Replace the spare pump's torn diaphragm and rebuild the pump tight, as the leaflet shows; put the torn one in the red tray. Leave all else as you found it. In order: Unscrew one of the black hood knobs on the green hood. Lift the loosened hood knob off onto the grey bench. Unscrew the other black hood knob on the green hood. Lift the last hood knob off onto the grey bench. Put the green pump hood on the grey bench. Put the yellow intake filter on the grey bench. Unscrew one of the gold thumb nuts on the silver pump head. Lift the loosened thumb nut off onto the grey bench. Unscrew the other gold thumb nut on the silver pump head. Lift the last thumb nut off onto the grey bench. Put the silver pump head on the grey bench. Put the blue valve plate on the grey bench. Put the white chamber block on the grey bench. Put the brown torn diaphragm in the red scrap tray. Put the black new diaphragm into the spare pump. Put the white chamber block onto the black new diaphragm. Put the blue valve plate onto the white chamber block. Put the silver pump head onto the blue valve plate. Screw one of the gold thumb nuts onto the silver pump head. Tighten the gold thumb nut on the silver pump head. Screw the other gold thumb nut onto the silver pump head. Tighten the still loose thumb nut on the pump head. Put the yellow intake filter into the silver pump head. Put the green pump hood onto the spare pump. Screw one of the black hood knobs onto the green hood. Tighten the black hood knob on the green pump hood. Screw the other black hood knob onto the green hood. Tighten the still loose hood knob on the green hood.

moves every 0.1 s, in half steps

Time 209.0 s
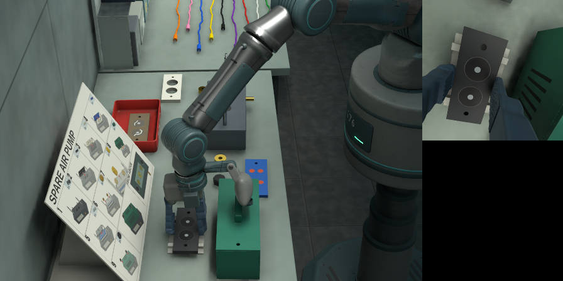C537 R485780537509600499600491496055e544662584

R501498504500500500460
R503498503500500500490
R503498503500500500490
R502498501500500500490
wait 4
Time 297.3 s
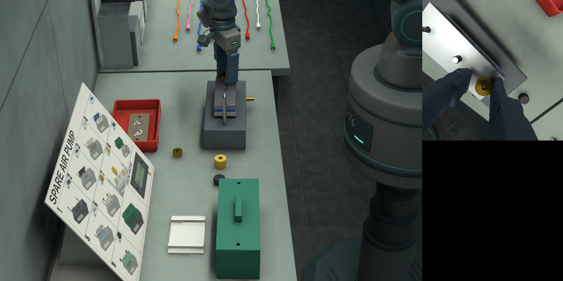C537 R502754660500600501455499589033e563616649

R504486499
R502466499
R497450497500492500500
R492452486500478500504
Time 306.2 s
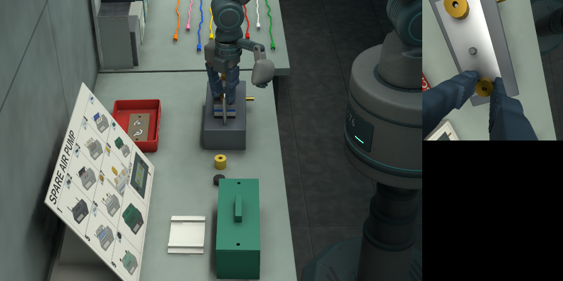C537 R504753629500600500574500433023e564615634

R491502492501626502500
R490500495501626502500
R489500497501624502500
R487502500501624502500
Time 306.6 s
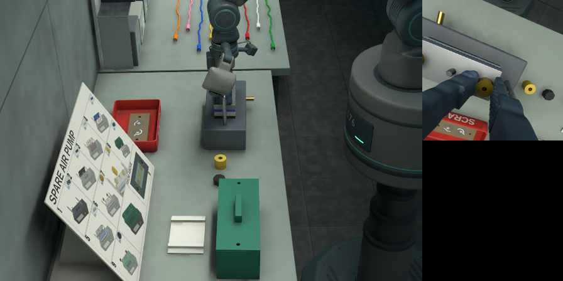C537 R502753627501600500495500400023e563616633

R488502503501624502500
R489502505502624501500
R492502509502624501500
R495502510502624501500
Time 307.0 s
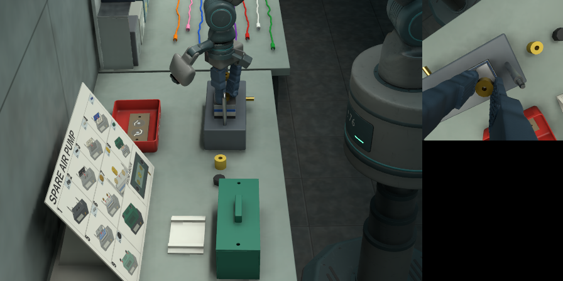C537 R500753628500600500419500441023e562617634

R497502511502624501500
R500500513502626501500
R502500514502626499500
R506500513502624499500
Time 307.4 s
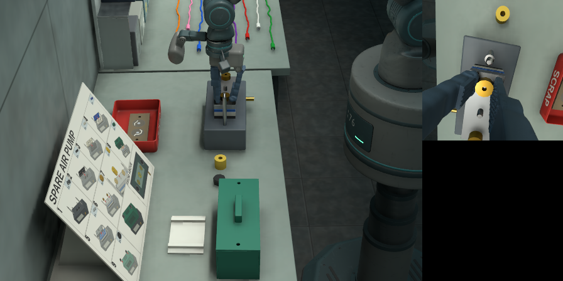C537 R499753631500600499403500526023e562617635

R508500512502624499500
R510500512502622499500
R511500509502610499500
R508500506502570499500
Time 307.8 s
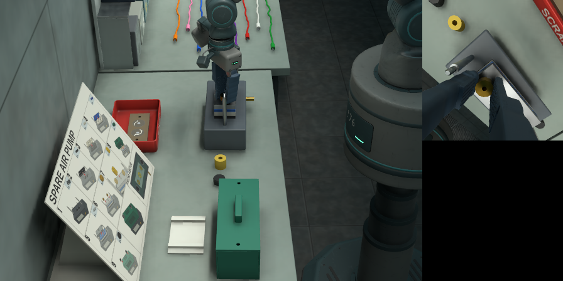C537 R500753633499600500455500589023e563616636

R505500503502528499500
hold
hold
R502500501502500499510
R502500501502500499506
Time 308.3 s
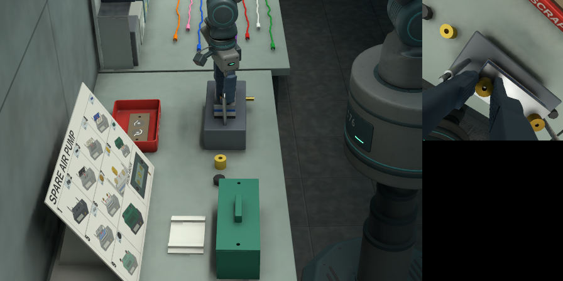C537 R501753633499600500466500594023e563616636

hold
hold
hold
R502498499500490500500
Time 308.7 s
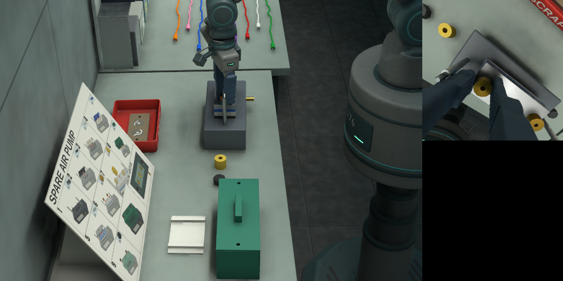C537 R501754634500600500466499594028e563616636

R500498500500476500500
R497498497500454500500
R494496495500434500500
R493498492500408500500
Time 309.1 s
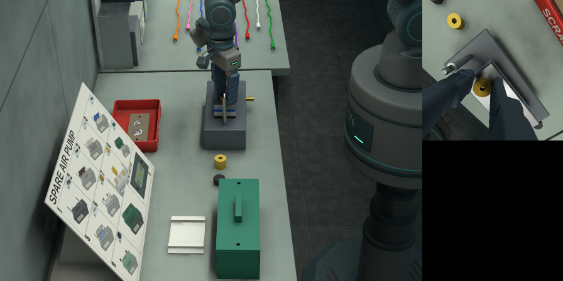C537 R500754633500600500440500580029e562617636

R495498489500388500500
R496498487500380500500
R498496486500378500500
R502498485500376500500
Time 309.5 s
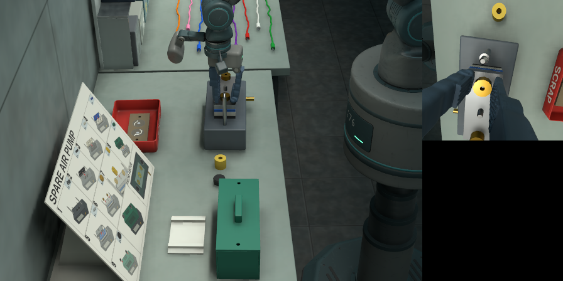C537 R498754631500600501400500509029e561617635

R506498484498376501500
R508498485498378501500
R511496486498378501500
R514496490500378500500
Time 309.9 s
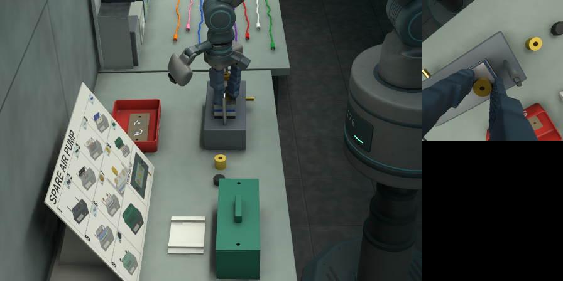C537 R499754628500600500430500428029e562617633

R515498494500376500500
R515498496500376500500
R518498499500378500500
R517496501500378500500
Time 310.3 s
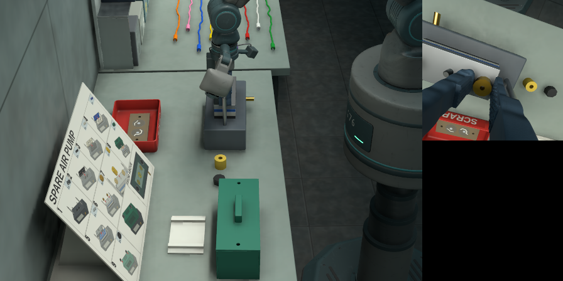C537 R502754627499600501511501401029e564616633

R516496506499378498500
R515498510499376498500
R514498511500376500500
R510498512500378500500
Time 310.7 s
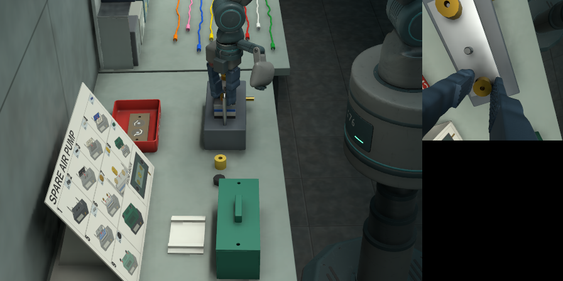C537 R505754628499600500584501446029e565614634

R506498515502378499500
R503498516502376499500
R500498515500376500500
R498496513500378500500
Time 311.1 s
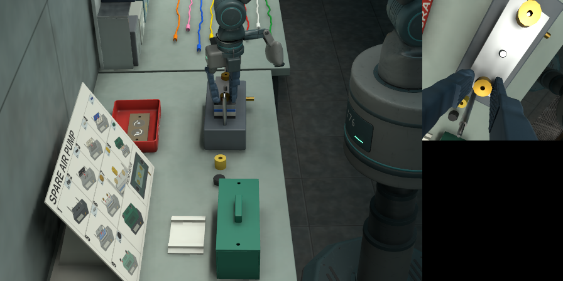C537 R505754631499600500595501532029e565614635

R495498512502380499500
R495498510502396499500
R493498506500420500500
R496496501500456500500
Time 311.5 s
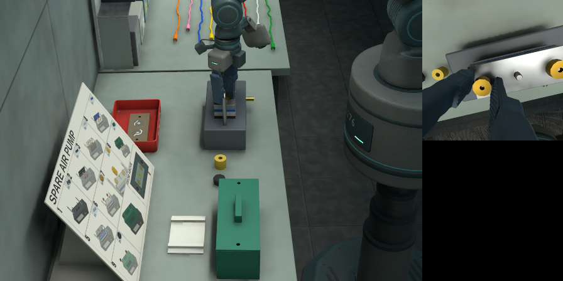C537 R504754634500600500549500587029e564615636

R499498498500484500471
R501498496
hold
hold
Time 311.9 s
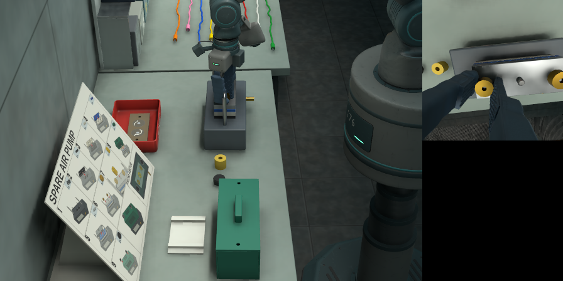C537 R503754633500600500542500591023e564615636

R504498501501506502500
R506498498501536502500
R509498495500570500500
R510498493500598500500
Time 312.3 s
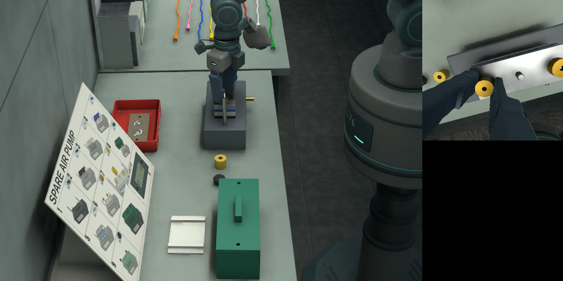C537 R504754633500600500563500578023e564615636

R509496489500614500500
R507498488500622500500
R505498488501622502500
R502498487501622502500
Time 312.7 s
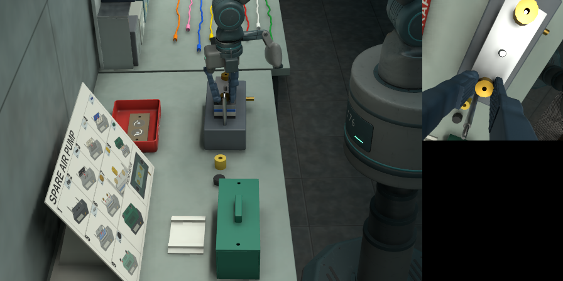C537 R505754631500600501600500504023e565615635

R500498487498622501500
R497498488499624502500
R495498489499624502500
R491498492499624502500
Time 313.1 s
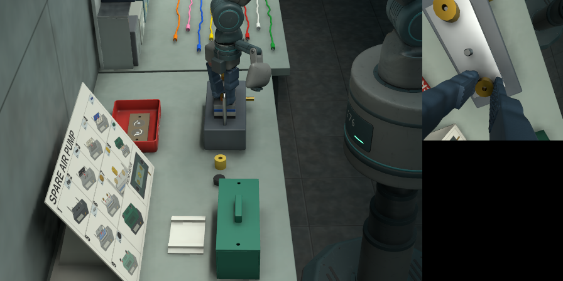C537 R504754628500600501566500425023e564615633

R490498495501622502500
R491498496501622502500
R489498499501624502500
R490498503501624502500
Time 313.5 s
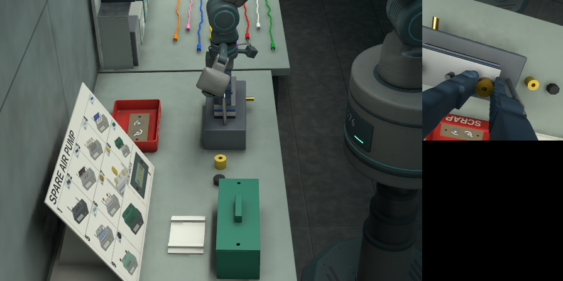C537 R502754627501600500484500401023e563616633

R491498505501622502500
R492498507502622501500
R495498510502624501500
R495498512502624501500
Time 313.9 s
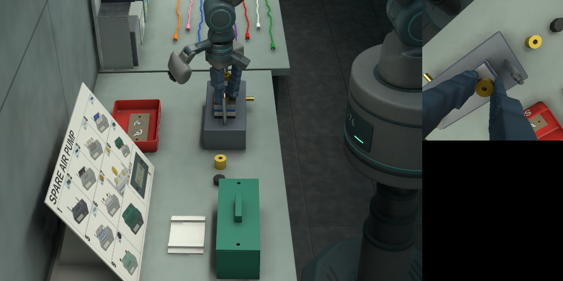C537 R499754629500600499413500451023e562617634

R499498511502622501500
R501498512502622501500
R503498512502622499500
R507498510502624499500
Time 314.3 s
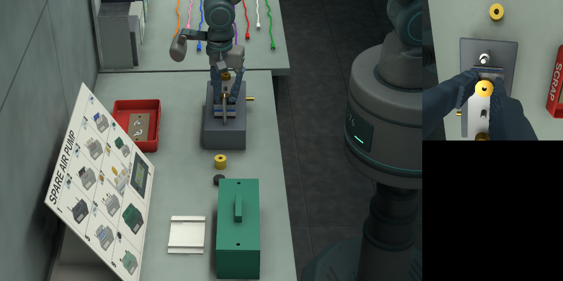C537 R499754631499600499407500536023e562617635

R509498510502620499500
R510498507502608499500
R510498505502590499500
R507496504502554499500
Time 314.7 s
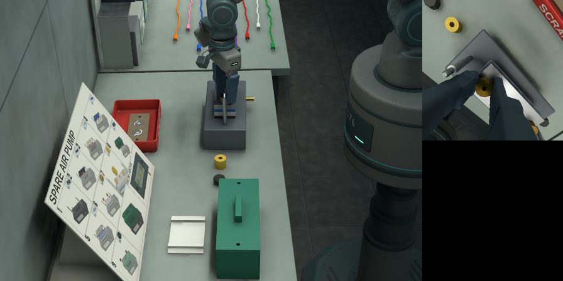C537 R501754633499600500459500591023e563616636

hold
hold
hold
R502498501500500500510
R502498501500500500506
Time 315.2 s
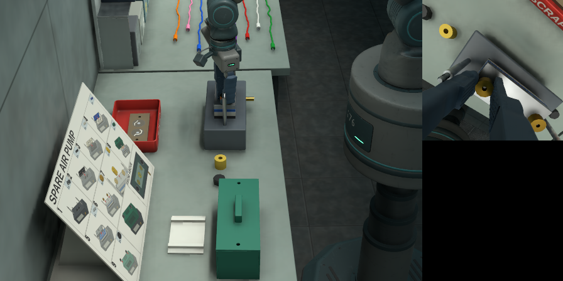C537 R501754633499600500467500594023e563616636

hold
hold
R501496496502492499500
R499496498502482499500
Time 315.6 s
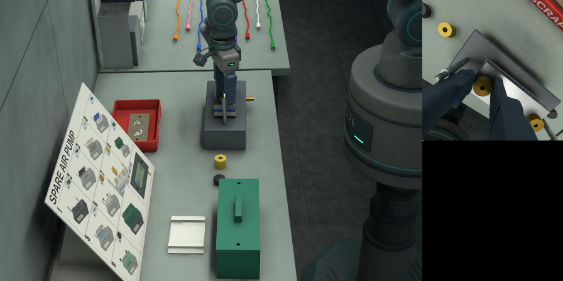C537 R501754634500600501464499593028e563616636

R498496499500466500500
R497498497500448500500
R494498493500424500500
R495498489500398500500
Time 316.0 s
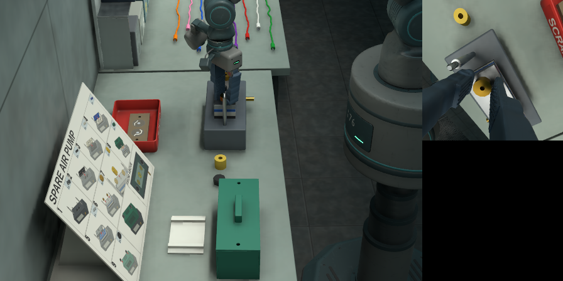C537 R499754633500600500428500569029e562617636

R494496487500382500500
R496496487500378500500
R500498485500378500500
R504498484500378500500
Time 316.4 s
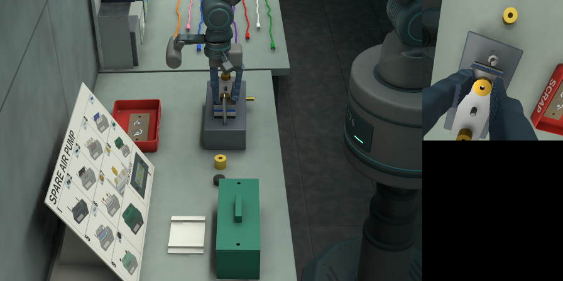C537 R498754630500600501401500488029e561617634

R508498485500376500500
R509498487498376501500
R511498488498378501500
R514496490500378500500
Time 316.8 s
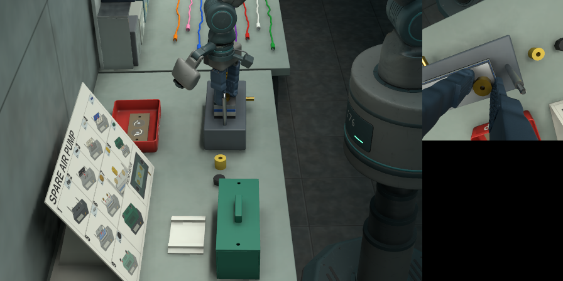C537 R500754627499600500446500416029e562617633

R517496493500376500500
R518498497499376498500
R517498501499378498500
R516498504500378500500
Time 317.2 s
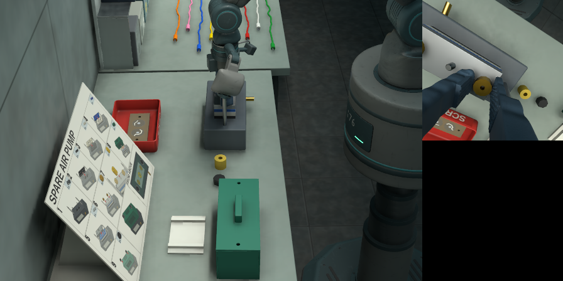C537 R503754627500600500532500405029e563616633

R516498506500378500500
R515498510500376500500
R512496513500376500500
R508496514502378499500
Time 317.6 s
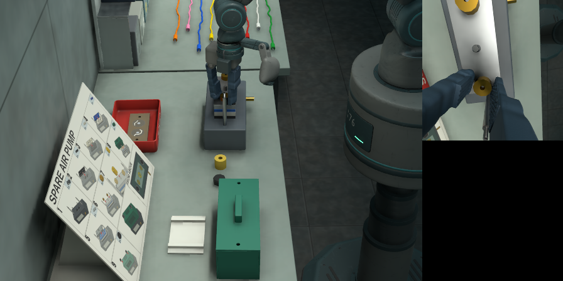C537 R505754629499600500594501465029e565614634

R506498515502378499500
R502498514501376498500
R498498515499376498500
R495498512500378500500
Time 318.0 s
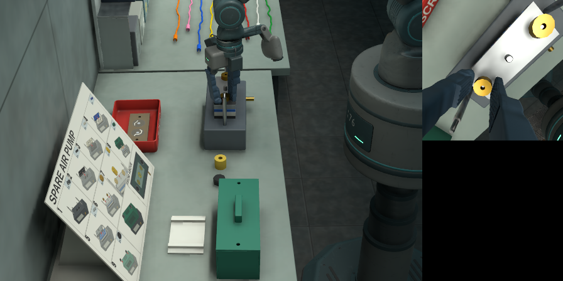C537 R505754632500600500586500550029e565614635

R495498510500390500500
R494496508502408501500
R495496504501440502500
R498498499500472500500
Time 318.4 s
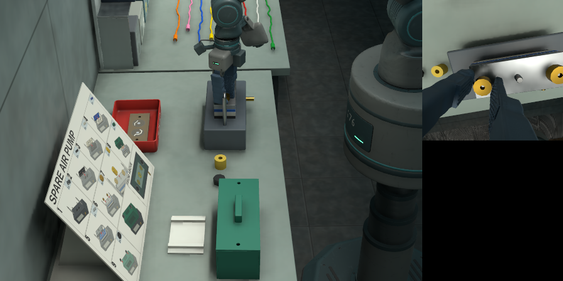C537 R504754634500600500546500589029e564615636

R499498498500494500471
R501498498
hold
hold
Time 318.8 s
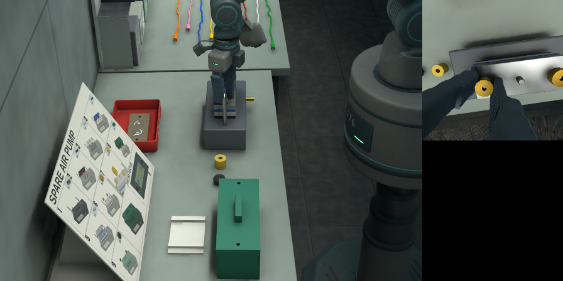C537 R503754633500600500545500589023e564615636

hold
hold
R506498498500518500500
R507498496500550500500
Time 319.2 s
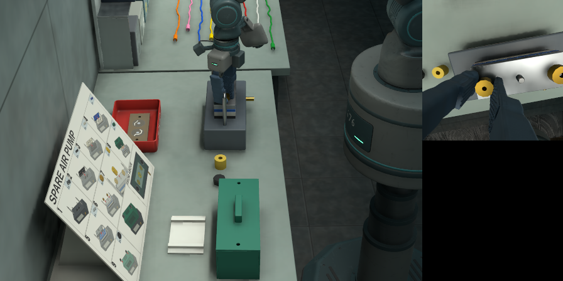C537 R503754633500600501553500585023e564615636

R508498493500582500500
R510498491500606500500
R509498489501618502500
R507498488501622502500
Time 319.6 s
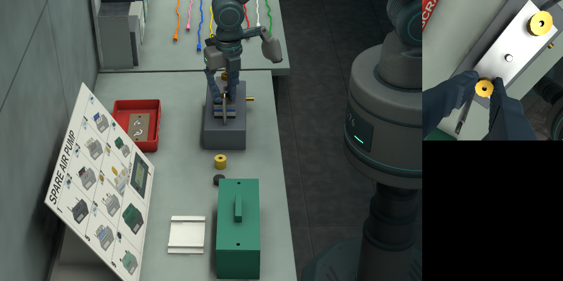C537 R505754631500600501597500524023e565615635

R504498486499622502500
R500498487498622501500
R498498486499622502500
R495498489499624502500
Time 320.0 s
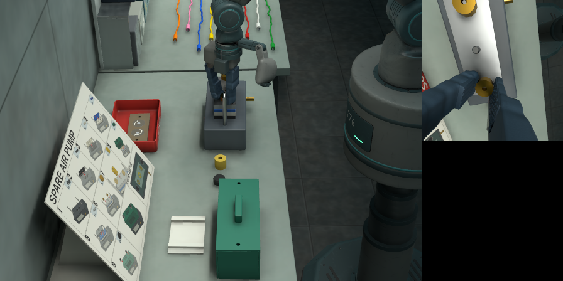C537 R504754629500600501580500441023e564615634

R493498490499624502500
R491498492501624502500
R490498495501622502500
R489498497501622502500
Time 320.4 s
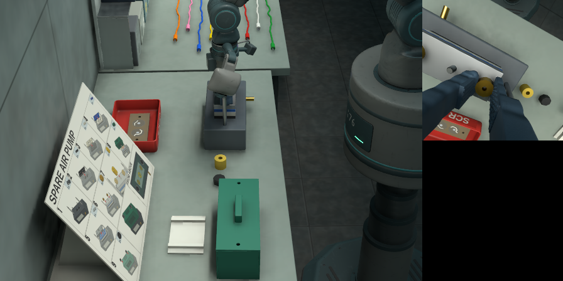C537 R502754627501600500505500400023e563616633

R490498501501622502500
R488498503501624502500
R492498507502624501500
R492498509502622501500
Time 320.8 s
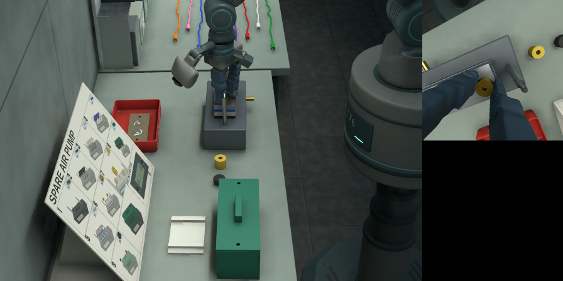C537 R500754628500600499425500434023e562617634

R495498510502622501500
R497498511502622501500
R500498513502624499500
R504498513502624499500
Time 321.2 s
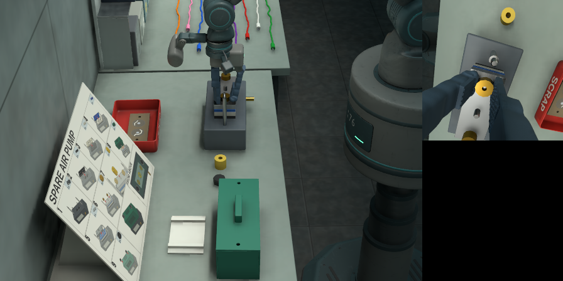C537 R499754631500600499401500516023e562617635

R506498513502622499500
R509498510502622499500
R511498509502614499500
R510498507502600499500
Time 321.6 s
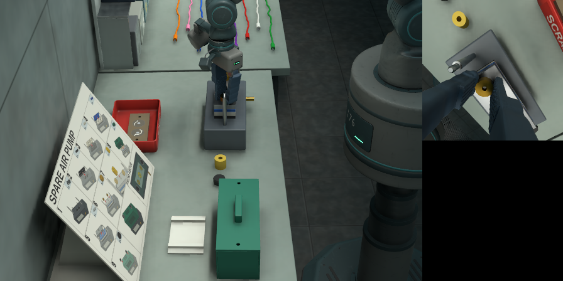C537 R500754633499600500446500584023e562616636

R508498506501570498500
R505498503501534498500
hold
hold
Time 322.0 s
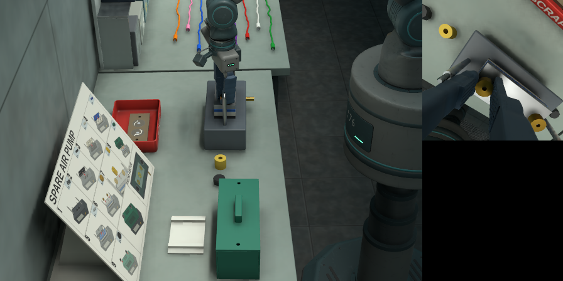C537 R501754633500600500468500595023e562616636

R502498501500498500510
R502498501500498500506
hold
hold
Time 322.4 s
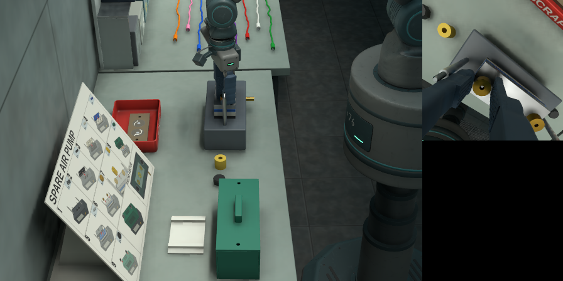C537 R501754634500600500467500594029e562616636

R503496495502496499500
R499496498500478500500
R497496497500452500500
R494498495500420500500
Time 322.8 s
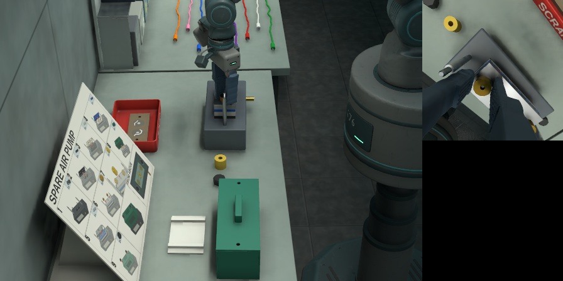C537 R500754633500600500447500584029e562616636

R493498490500394500500
R492498488500382500500
R496496487501380502500
R500498485500380500500
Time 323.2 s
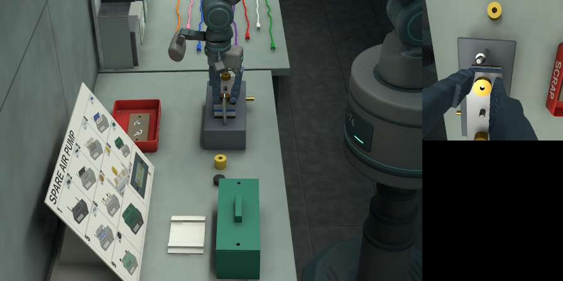C537 R498754631500600501401500517029e561617635

R502498485500380500500
R504498484498380501500
R508496485498380501500
R511496488500380500500
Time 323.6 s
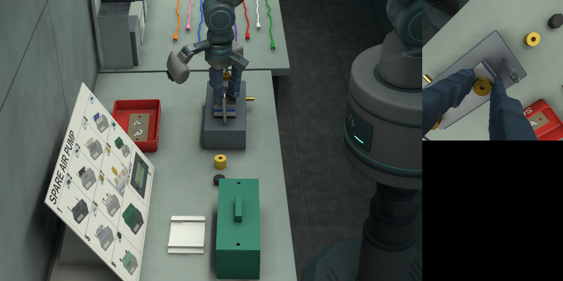C537 R499754628500600500424500435029e562617634

R514498490500380500500
R515498494500380500500
R518498497499380498500
R518496499499380498500
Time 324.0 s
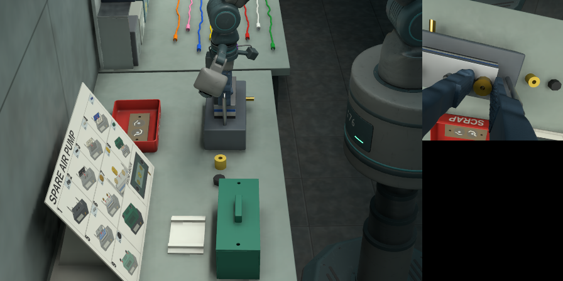C537 R502754627500600501500501400029e563616633

R517498501500382500500
R516498504500382500500
R515498508499380498500
R512496511499380498500
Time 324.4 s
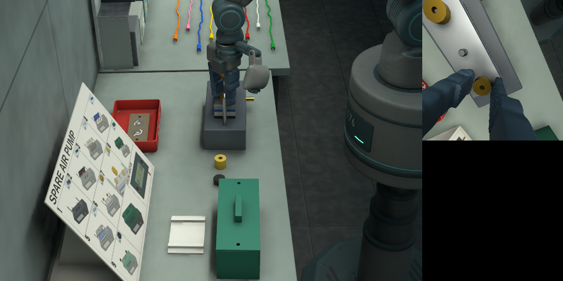C537 R505754628500600500576500435029e564615633

R510496514500380500500
R508498514500380500500
R504498513500384500500
R501498510502406499500
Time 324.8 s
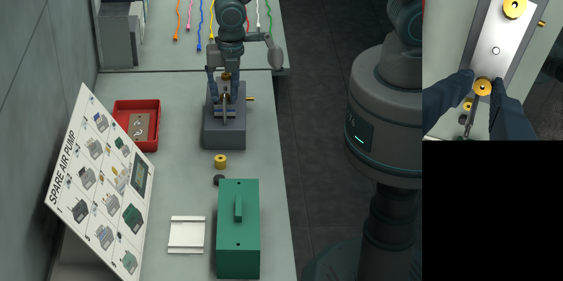C537 R505754631499600500599501513029e565614635

R500498508502434499500
R499498502500464500500
R498496501500488500471
R499496498
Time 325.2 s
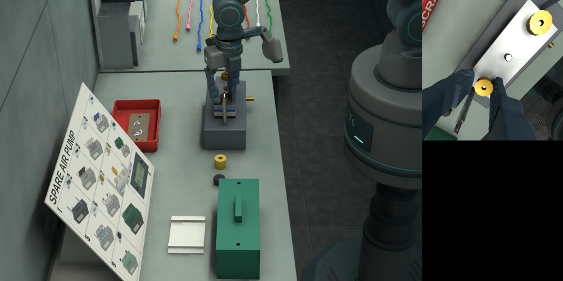C537 R505754631500600500594500535029e565615635

hold
hold
R502498499
hold
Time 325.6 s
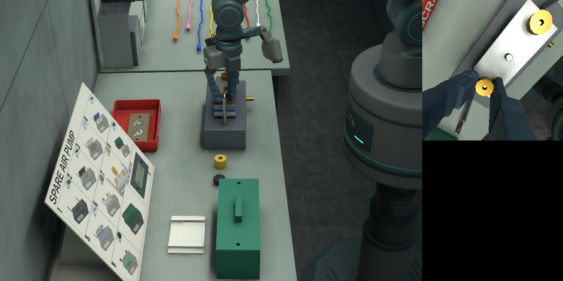C537 R505754631500600500594500534023e565615635

R502498499501504502500
R503498497501522502500
R503498495501546502500
R504498493501578502500
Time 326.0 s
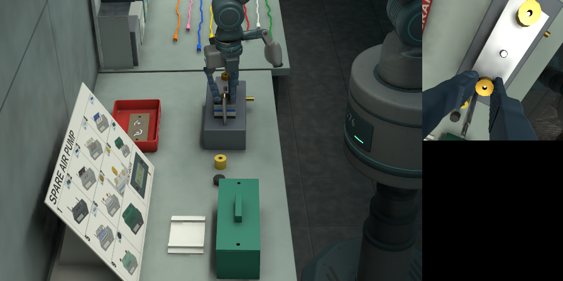C537 R505754631500600501599500512023e565615635

R501498489501604502500
R499498488501618502500
R497498488499620502500
R495498489499620502500
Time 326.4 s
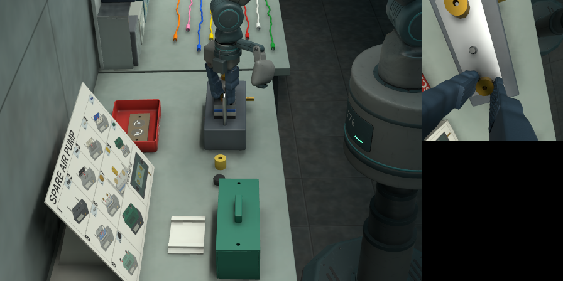C537 R504754628501600501575500434023e564615634

R493498492501620502500
R492498494501620502500
R491498496501620502500
R489498499501620502500
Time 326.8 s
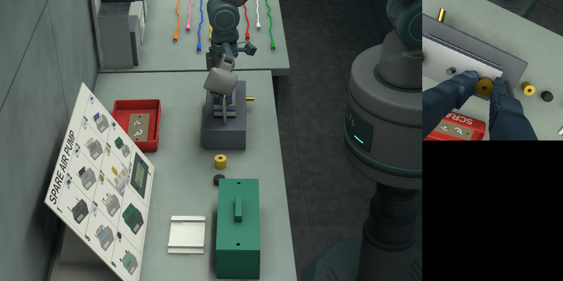C537 R502754627501600500498500400023e563616633

R490498501501620502500
R491498505502618501500
R492498507502618501500
R494498508502620501500
